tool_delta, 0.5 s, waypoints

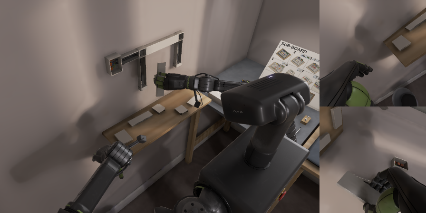R 18 659 901, -51 29 81, -86 -14 -49, 36, tips 15 22 124, 21 73 126, 4 73 125, -12 72 122, -28 70 109. L -173 772 502, 0 100 0, 67 0 -74, 96, tips 15 12 123, 21 -106 124, 4 -106 125, -13 -107 122, -28 -104 102. Base. Camera 1769, 1 68 74, 100 -1 0

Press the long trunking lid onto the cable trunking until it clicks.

R481546517480477476485t501528492i499484496m500493498r500496499l500500500 L500500500 B500500500
